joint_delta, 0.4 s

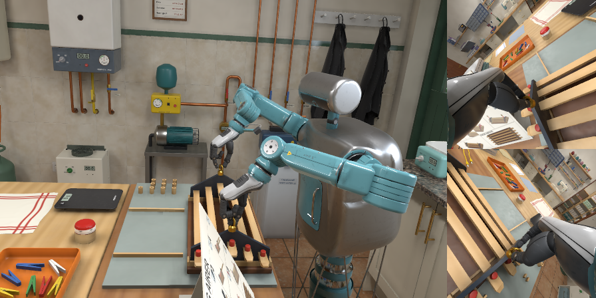R joints 128 39 -97 126 77 -76 79, 467 -96 1037, 0 1 -100, 98 21 0, 6, tips 15 32 125, 16 62 125, 7 43 75. L joints 141 67 -117 123 75 -75 67, 500 304 1027, -1 0 -100, -99 -17 1, 0, tips 16 -39 125, 17 -51 126, 6 -43 73. Torso joints 232. Base. Camera 699 1169 1516, -18 -93 -31, -98 17 6

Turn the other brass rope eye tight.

R549569526502572477453505t500496500i500504500m500500500 L481553519463590602211500t500487497i501507498m500500498
